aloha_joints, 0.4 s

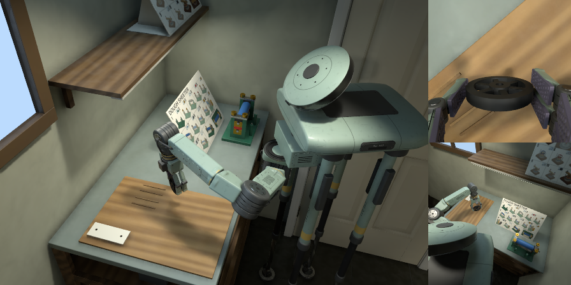R joints -62 111 70 106 57 103 101, 634 16 111, -10 -5 -99, -46 89 0, 76. Torso joints 587. Base. Camera 653 1026 1082, -13 -78 -61, -99 14 3
[-1.084, 1.941, 1.225, 1.849, 1.002, 1.796, 1.760, 0.64, 0.587, 0.000, 0.000, 0.000]

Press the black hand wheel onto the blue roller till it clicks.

[-1.129, 1.981, 1.106, 2.099, 0.854, 1.708, 1.446, 0.58, 0.586, 0.000, 0.000, 0.000]
